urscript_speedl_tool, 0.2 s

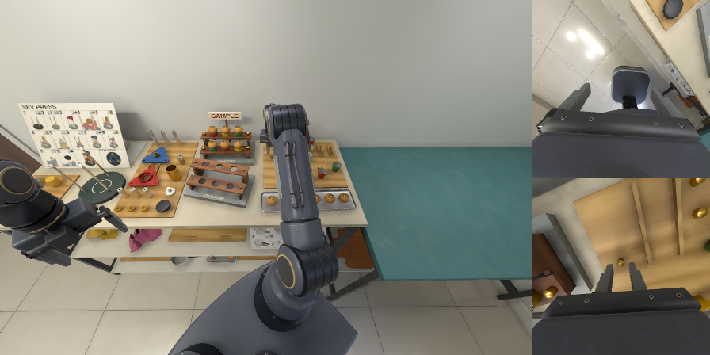R 31 636 696, 1 100 6, 98 0 -21, 28. L -406 438 163, 0 100 0, 75 0 66, 110. Base. Head -41 50. Camera 688, 0 77 64, 100 0 0

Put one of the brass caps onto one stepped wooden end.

speedl(in_tool([-0.004, 0.001, 0.086, 0.00, 0.00, 0.00]), a=5) # right
rq_move(190) # right
speedl(in_tool([0.000, 0.000, 0.000, 0.00, 0.00, 0.00]), a=5) # left
rq_move(0) # left
set_base([0.000, 0.000, 0.00])
set_head([0.00, 0.00])
